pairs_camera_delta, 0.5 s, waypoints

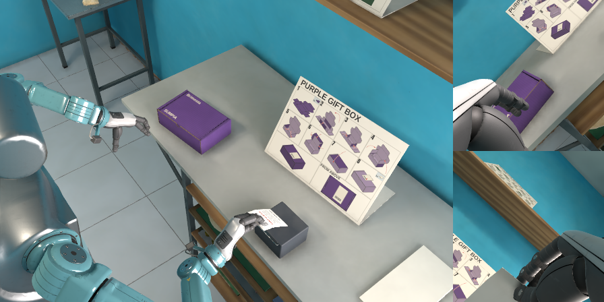R 81 192 1328, 75 -18 64, 28 -79 -55, 0, tips 16 41 123, 22 51 125, 4 52 125. L -305 -35 1557, 10 63 77, -84 47 -28, 96, tips 15 12 123, 21 -104 125, 4 -107 125. Base. Camera 2091, -1 -67 -74

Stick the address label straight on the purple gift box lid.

R: position x=-1 y=+0 z=+1 grip=+1 thumb thumb_x=+3 thumb_y=+14 thumb_z=-6 index index_x=-2 index_y=-11 index_z=-5 middle middle_x=+1 middle_y=-5 middle_z=-3 | L: position x=+0 y=+0 z=+0 thumb thumb_x=+0 thumb_y=-1 thumb_z=+0 index index_x=+0 index_y=-1 index_z=+0 middle middle_x=+0 middle_y=+0 middle_z=-1 | base forward=+3 left=+3 turn_left=+0.2
